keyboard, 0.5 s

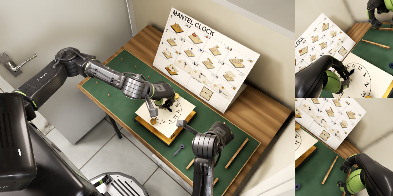R 171 875 313, 0 100 0, 67 0 74, 29, tips 14 25 124, 24 68 125, 6 68 125, -10 40 66, -21 39 60. L 1 871 462, 0 100 0, -89 0 -46, 11, tips 16 -33 125, 24 -59 125, 6 -59 125, -10 -41 62, -21 -40 56. Base. Camera 1007, -7 87 49, 100 8 0

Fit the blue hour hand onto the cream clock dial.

R> x1 L> a1 f6 w2 x11
